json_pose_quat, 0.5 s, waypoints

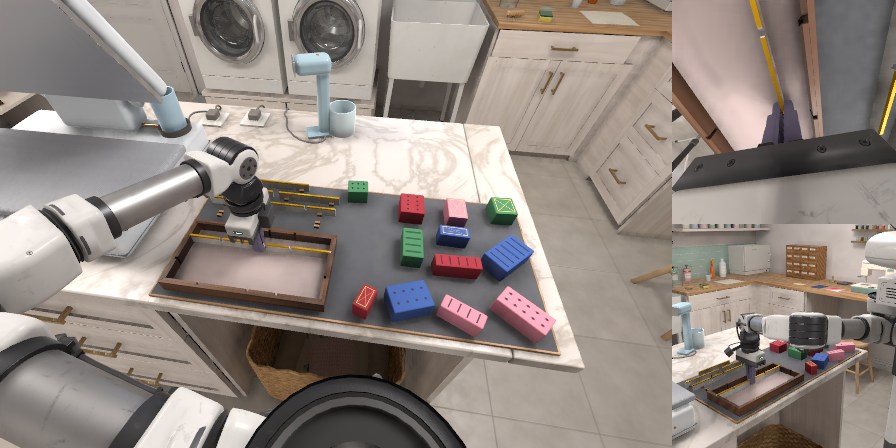R 632 239 913, 1 0 -100, 100 0 1, 3. Base. Head 9 49. Camera 247 11 1451, 65 10 -75, 15 -99 0
{"arm": {"position": [0.632, 0.239, 0.913], "rotation": [0.003, 0.708, 0.706, 0.001], "gripper": 0.003}, "base": [0.000, 0.000, 0.000], "head": [0.150, 0.849]}

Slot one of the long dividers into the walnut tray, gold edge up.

{"arm": {"position": [0.632, 0.239, 0.911], "gripper": 0.015}, "base": [0.000, 0.000, 0.001]}
